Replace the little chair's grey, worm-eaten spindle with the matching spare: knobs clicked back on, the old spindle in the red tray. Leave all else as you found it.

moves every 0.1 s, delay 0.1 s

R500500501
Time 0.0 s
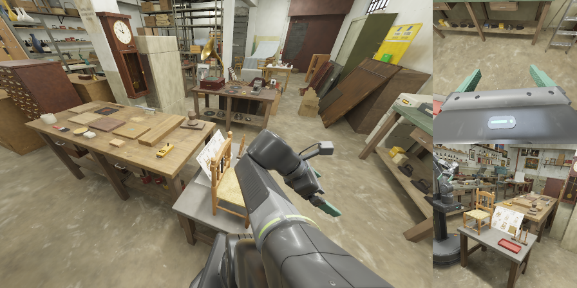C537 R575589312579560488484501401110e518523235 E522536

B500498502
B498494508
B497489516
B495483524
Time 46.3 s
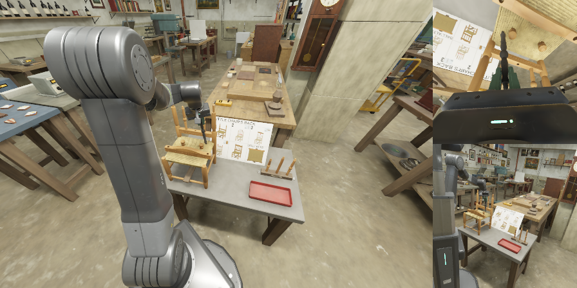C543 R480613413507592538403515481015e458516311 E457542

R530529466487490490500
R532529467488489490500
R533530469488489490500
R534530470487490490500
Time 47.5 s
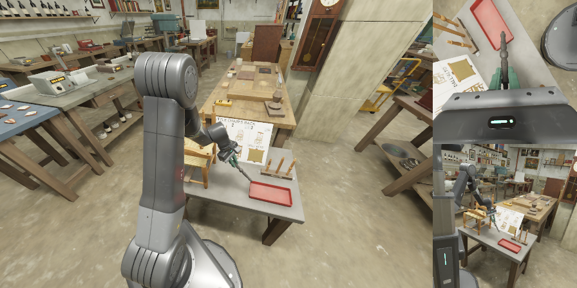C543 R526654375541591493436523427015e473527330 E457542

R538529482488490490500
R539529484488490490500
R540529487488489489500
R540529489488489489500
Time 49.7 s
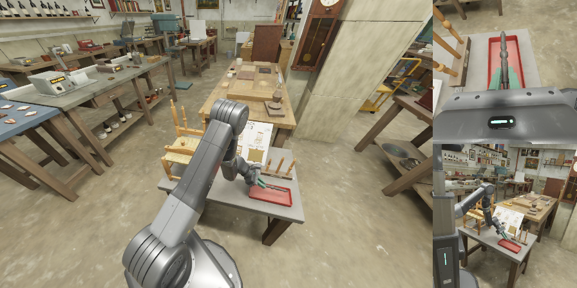C543 R567685364574564479473500404015e508561350 E457542

R500522500500499499500
R500526500
R500525500
R500524501501499500500
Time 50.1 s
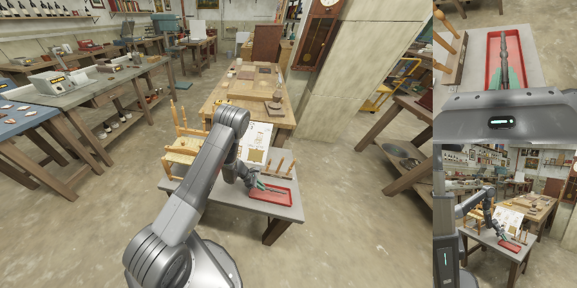C543 R567694364575563480474500403015e511571354 E457542

R499521500501499500528
R499512500
hold
hold
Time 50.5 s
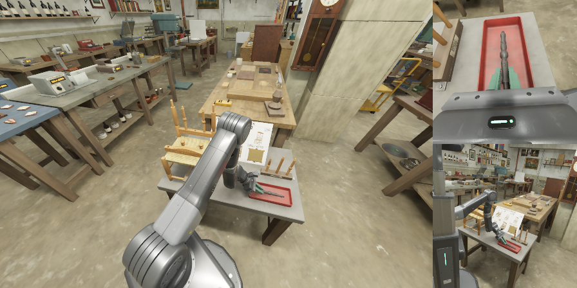C543 R567701364575563481475500403027e513576356 E457542

hold
hold
hold
hold
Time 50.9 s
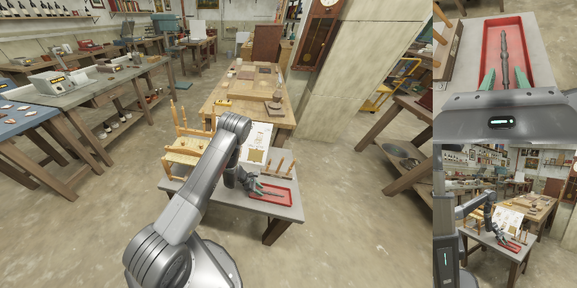C543 R567701364575563481475500403043e513576356 E457542

hold
hold
hold
hold
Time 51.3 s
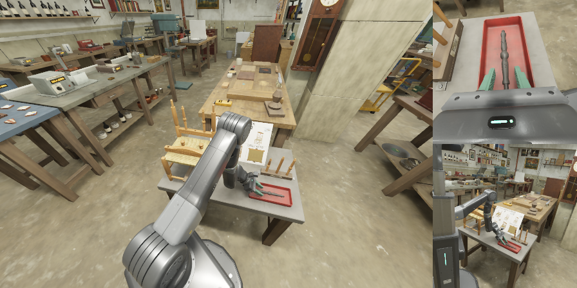C543 R567701364575563481475500403043e513576356 E457542

hold
R497485500
R495471501501502501500
R500468503505506503500
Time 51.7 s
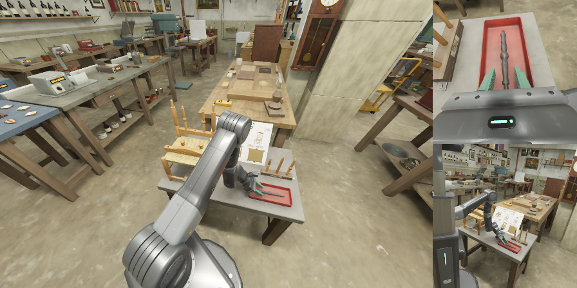C543 R567697364575564481475501403043e511570354 E457542

R507473505509510505500
R511478506512512505500
R512483506512512506500
R513486505511513506500
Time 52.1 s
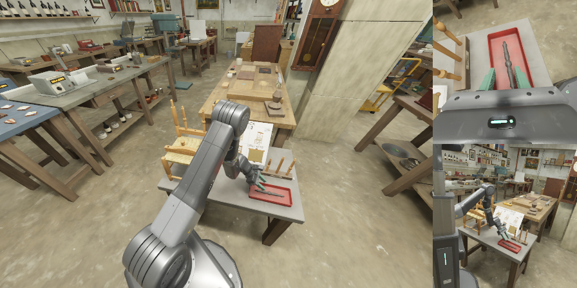C543 R569687366568570480462510408043e509562350 E457542

R513487505511513506500
R513488506512512506500
R513488506512512505500
R513489505511513506500
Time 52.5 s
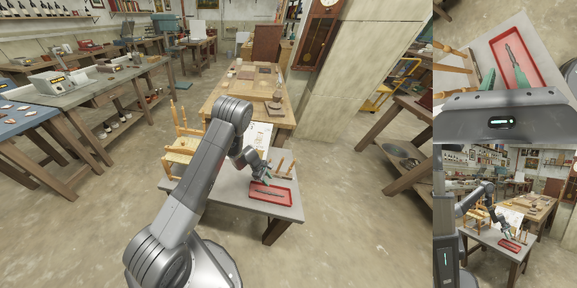C543 R575681369557580481444522420043e509557345 E457542

R514490505511513506500
R514490506512512506500
R513490507512512506500
R513489507511512505500
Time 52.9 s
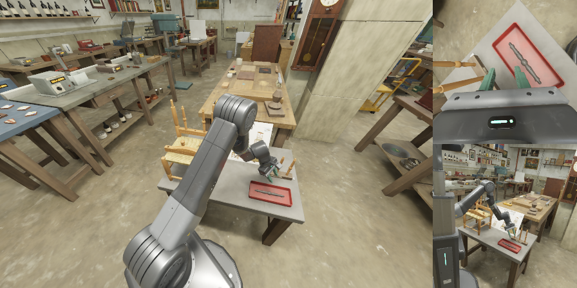C543 R582677372546588487428529437043e511554342 E457542

R513490506511513505500
R513490507512513506500
R514489507512512506500
R514489507511512506500
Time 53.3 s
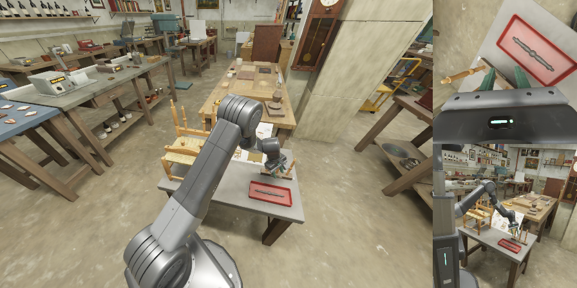C543 R588673375537593495415532458043e514554339 E457542

R513489507511512506500
R514489507512512506500
R514489507512512506500
R514489507512512506500
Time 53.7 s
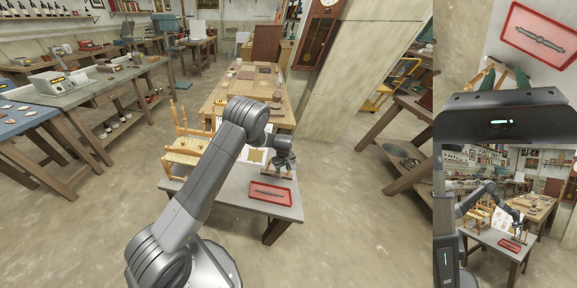C543 R594668378528596506406529481043e518554336 E457542

R513489508511512506500
R514488507511513506500
R514488507512512506500
R515488507512512506500
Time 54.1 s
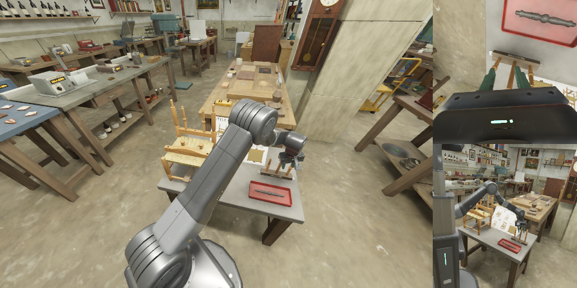C543 R601663382522596518402521504043e522555332 E457542

R514488508512512506500
R514489508511512505500
R513489507510511505500
R511491506509509505500
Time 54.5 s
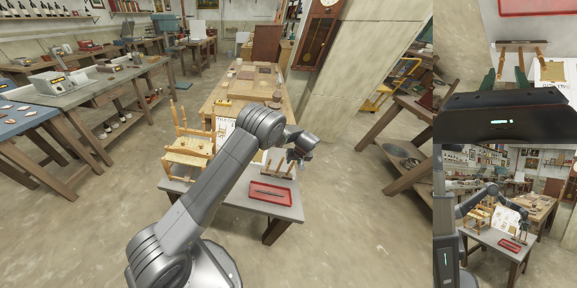C543 R608659385518593531404510525043e526556329 E457542

R508492504508508503500
R505495503505505502500
R503496502503503501500
hold
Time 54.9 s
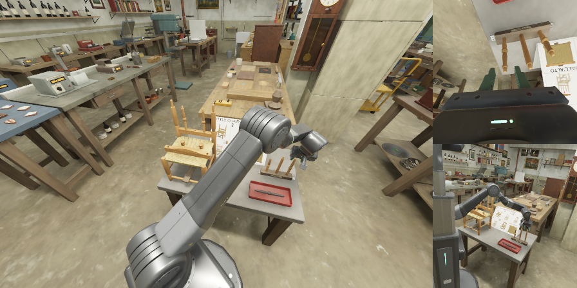C543 R612656387517590540407501537043e529557327 E457542

R499498500
hold
hold
hold
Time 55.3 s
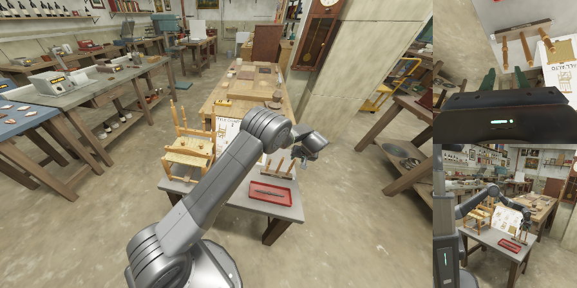C543 R613655387518590540408501538043e528557327 E457542

R501509504
R502519508500501501500
R502526511
R502526511
R502523510
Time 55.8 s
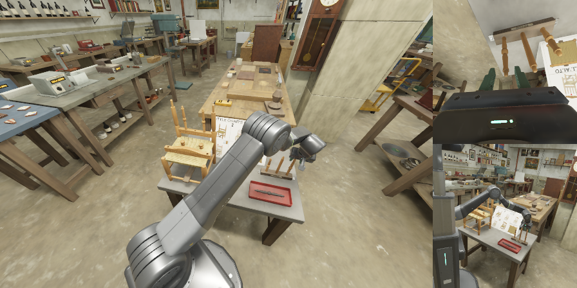C543 R614662390517590540408500539043e531563330 E457542

R502518508
R500510505
hold
R499499500
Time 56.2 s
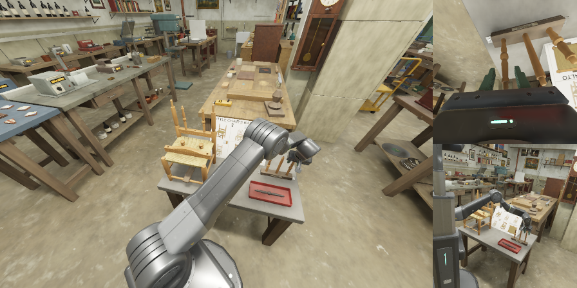C543 R615671394517590540408500539043e533570333 E457542

R499499499500500500460
R499499500500500500460
R499499500500500500460
hold
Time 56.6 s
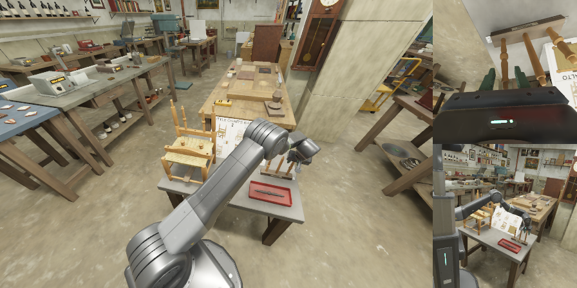C543 R615671394517590540408500539036e533570333 E457542

R499499499500500500475
hold
R499499500
hold
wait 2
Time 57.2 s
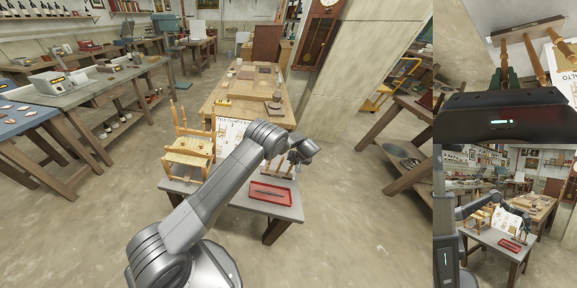C543 R615671394517590540408500539015e533570333 E457542

hold
R499493500
R498485499
R495477498
R490473496
R478471491500499500500
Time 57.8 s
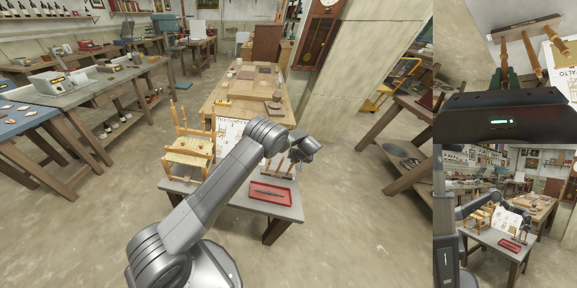C543 R614665393517590540408500539015e531566332 E457542

R465472485500498500500
R457472483500497500500
R454474485500497500500
R452475489
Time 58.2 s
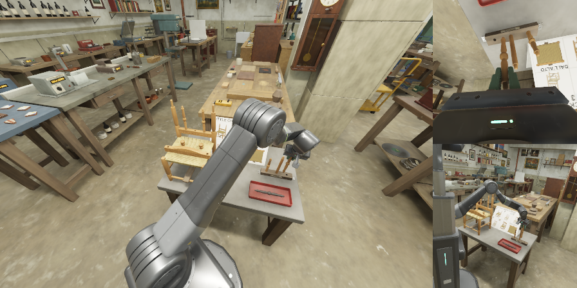C543 R601653388516590541407500537015e522550327 E457542

R451475492499497501500
R451475494499497501500
R451476497500497500500
R450476500500497500500
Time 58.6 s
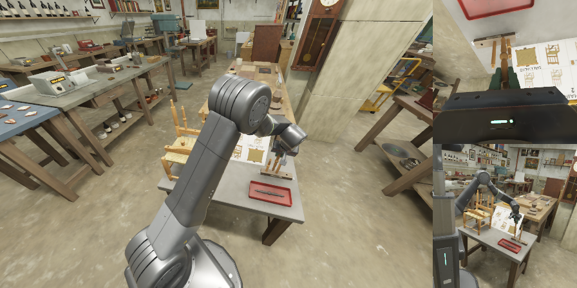C543 R580642384514590541406500533015e507534320 E457542

R450476501
R451476504500498501500
R451477506500497500500
R451478507500497500500
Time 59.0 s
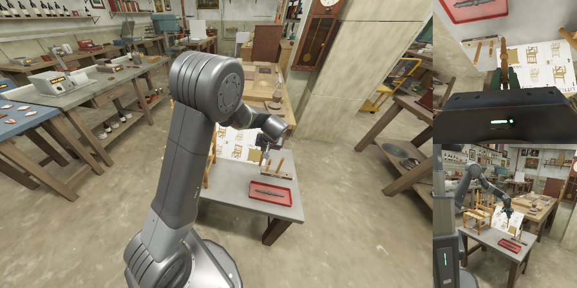C543 R558632386513590542405500530015e491524314 E457542

R450478509500497501500
R451478511500497501500
R451478512500498500500
R451478514500498500500
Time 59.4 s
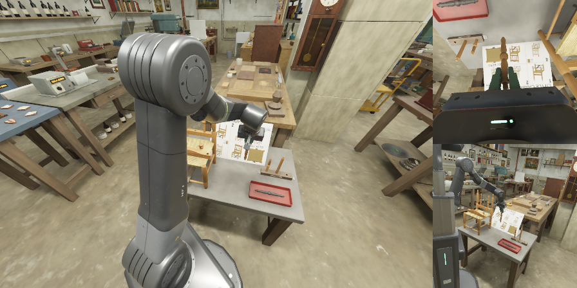C543 R537622390511590542403500526015e478517308 E457542

R451479515500497500500
R453480517500497501500
R453481519500497501500
R454481521500497500500
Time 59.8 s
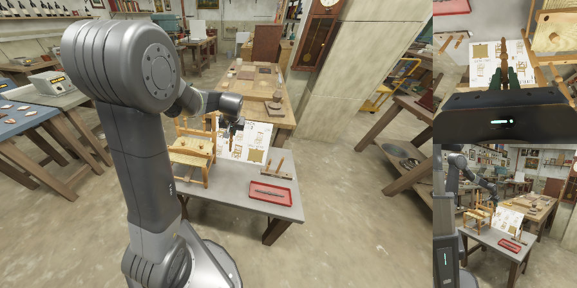C543 R516613397510590543403500522015e468514303 E457542

R454481523
R455483525500498500500
R456484528501497501500
R457485530501497501500
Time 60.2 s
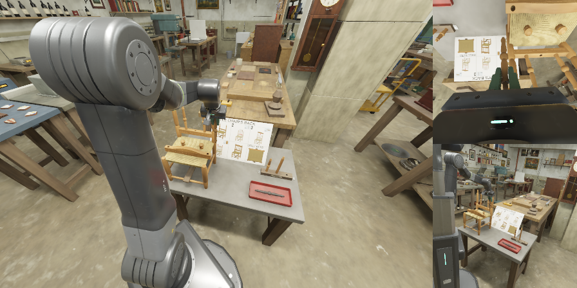C543 R496605408509590542402500519015e462514304 E457542

R459486531500497500500
R462488533500497500500
R466489533
R472491529501498500500
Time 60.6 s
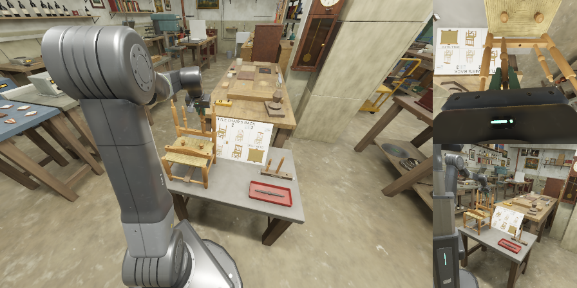C543 R478599422507590543401500515015e458517311 E457542

R478493523
R486495516
R492497509501499501500
R496498504
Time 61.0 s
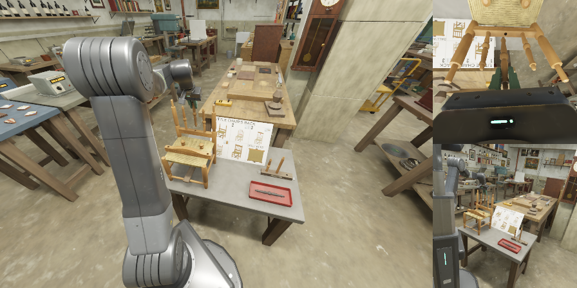C543 R468596434506590543401500513015e455520319 E457542

R498498500
hold
R499499499
hold
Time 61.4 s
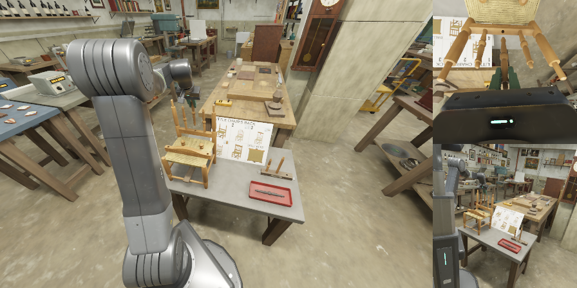C543 R467596435505590544401499513015e454521320 E457542

hold
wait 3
R501498497
hold
hold
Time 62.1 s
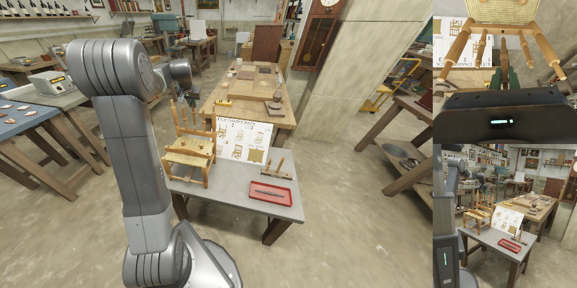C543 R467596435505590544401499513015e454520320 E457542

hold
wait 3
R499507499499500499500
R499516499
R499518499
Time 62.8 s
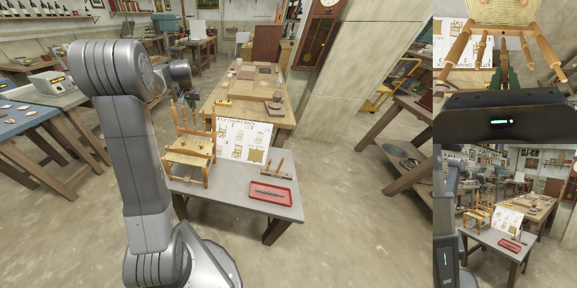C543 R467598435505590543401500512015e454521321 E457542

R499516499500499500500
R499514499
R500512499
R500510498
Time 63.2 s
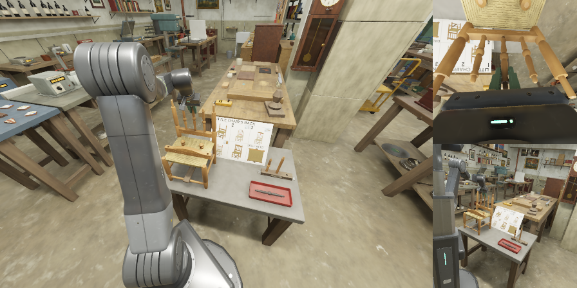C543 R467606435505590542401500512015e454522323 E457542

R500510498
hold
hold
R500501499499500500527
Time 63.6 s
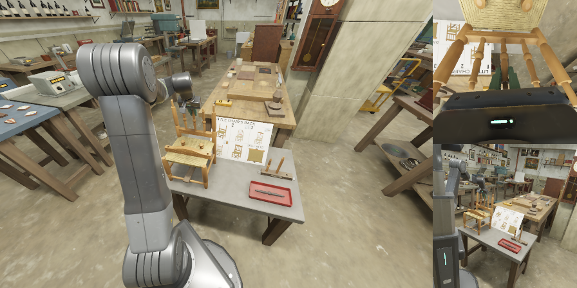C543 R467609435505590543401500512015e454523324 E457542

hold
hold
hold
hold
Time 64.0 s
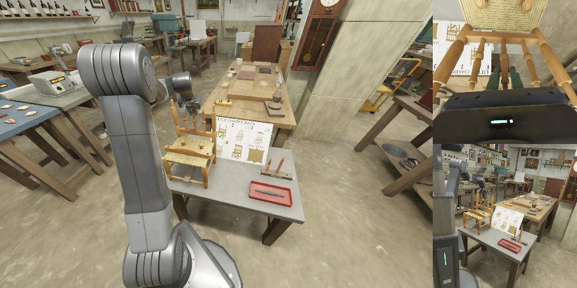C543 R467609435505591542401500512034e454523324 E457542

hold
hold
hold
hold
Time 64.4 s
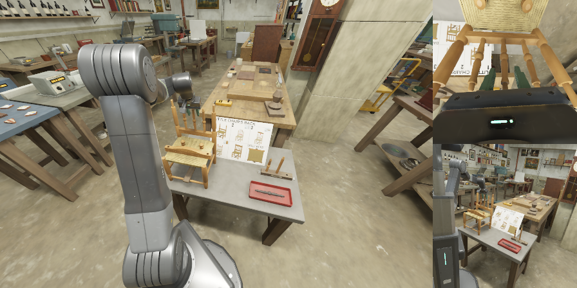C543 R467609435505591542401500512042e454523324 E457542

hold
hold
R499485491
R498472483500498500504
R497475477500492500500
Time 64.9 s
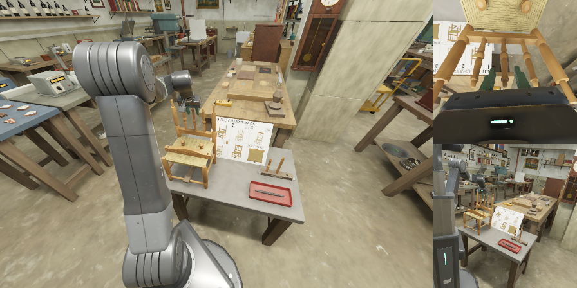C543 R466603432505591542401500510042e454520319 E457542

R497488476500486499500
R497503480500482499500
R497513483499481500500
R498518485499481500500
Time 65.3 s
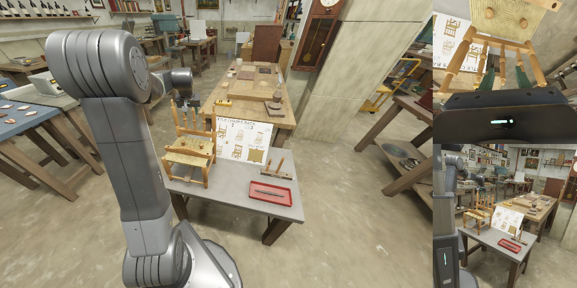C543 R465602424496591542401501489046e455517313 E457542

R498519485499481500500
R497519485499481500500
R497518485499481500500
R498518484499481500500
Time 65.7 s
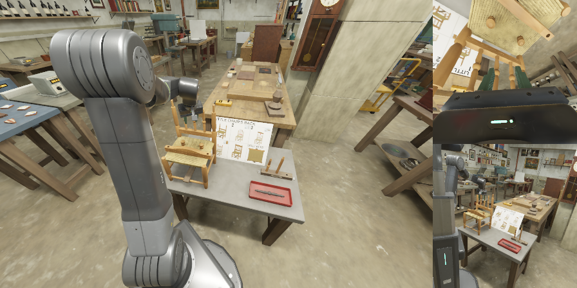C543 R464611418484591538408501461046e457517313 E457542

R498519484500481499500
R498518484500481499500
R497518484499481500500
R498518485499481500500
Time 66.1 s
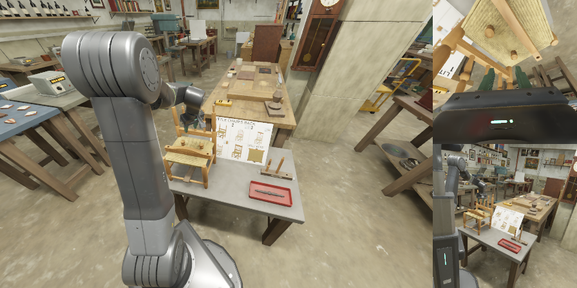C543 R463620411475592531424501435046e459518314 E457542

R498519484499481500500
R498519484499481500500
R498518484500481499500
R499517484500481499500
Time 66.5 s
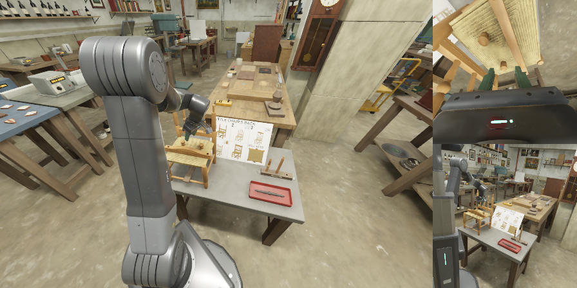C543 R462628405467592522446500416046e461520318 E457542

R499517485499483500500
R499515487499486500500
R499511490500488500500
R499507493500492500500
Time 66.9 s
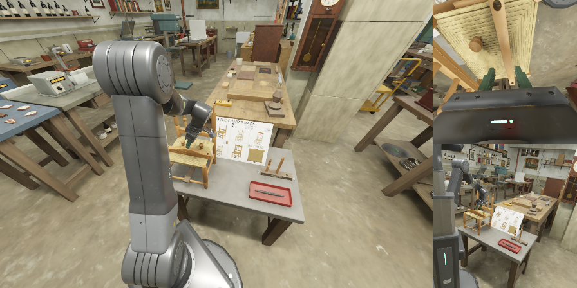C543 R462636399463592513468500405046e462522322 E457542

R500504495500495500500
hold
hold
hold
R500500499
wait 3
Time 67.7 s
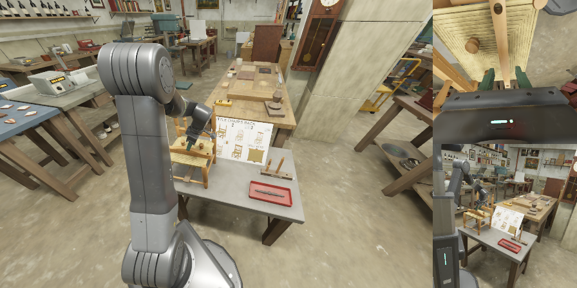C543 R462637397462592510474500403046e463522324 E457542

R495508500
R491517501
R489523501
R490523501500499500500
R491521501
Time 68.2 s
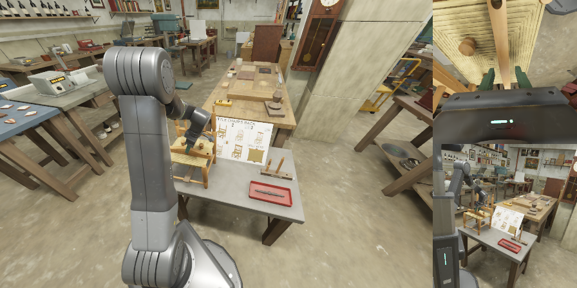C543 R459644398462592510474500403046e462525328 E457542

R492517501
R495509500
hold
R500499499
